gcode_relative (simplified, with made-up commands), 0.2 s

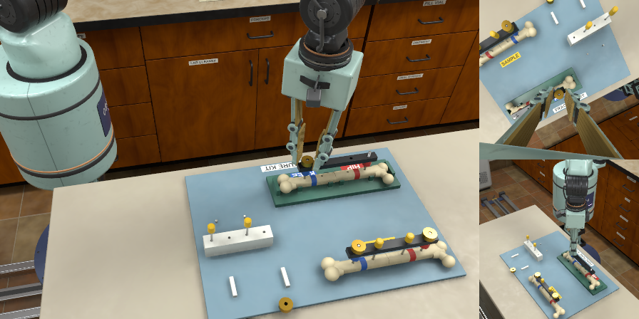R 595 -437 114, 0 0 -100, -81 58 0, 33. Base. Camera 330 -1070 775, 13 69 -71, 98 -18 1

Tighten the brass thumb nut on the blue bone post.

G91 G1 X0.0 Y0.0 Z0.0 A0.0 B0.0 C17.8 S32.7
